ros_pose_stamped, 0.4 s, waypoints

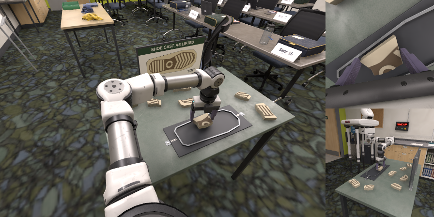R 705 -275 43, 0 0 -100, -8 -100 0, 90. Base. Head -9 44. Camera 251 -13 578, 71 -11 -69, -16 -99 0
pose: {position: {x: 0.7049, y: -0.2751, z: 0.0433}, orientation: {x: -0.999, y: 0.038, z: 0.000, w: 0.001}}
gripper: {position: 0.0896}
base: {forward: 0.0000, left: 0.0000, turn_left: 0.000}
head: {pan: -0.158, tilt: 0.768}

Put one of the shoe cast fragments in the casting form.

pose: {position: {x: 0.7066, y: -0.2745, z: 0.0346}, orientation: {x: -0.999, y: 0.038, z: 0.001, w: 0.000}}
gripper: {position: 0.0834}
base: {forward: -0.0001, left: -0.0002, turn_left: 0.000}
